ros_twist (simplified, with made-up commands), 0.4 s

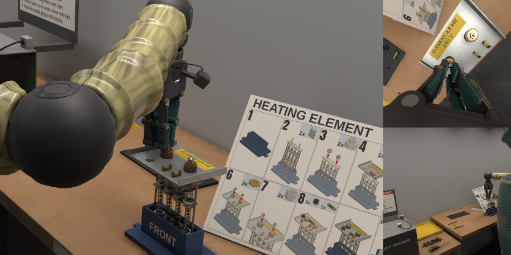R 710 -267 215, 1 1 -100, -86 -51 -1, 9. Camera 169 -1254 646, 49 80 -34, 86 -50 9

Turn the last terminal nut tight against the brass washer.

twist: {linear: {x: 0.033, y: 0.004, z: -0.001}, angular: {x: 0.01, y: 0.02, z: -1.84}}
gripper: {position: 0.000}
